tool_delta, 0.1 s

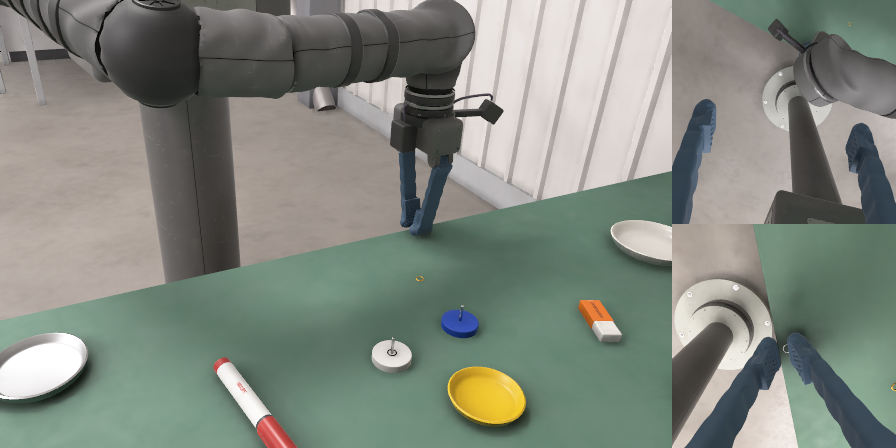R 124 376 700, 0 100 0, 43 0 -90, 9. L 138 12 768, 0 100 0, -73 0 -68, 124. Camera 390, 1 48 88, 100 -2 0

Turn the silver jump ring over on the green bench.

R500498501500500500501 L500500500
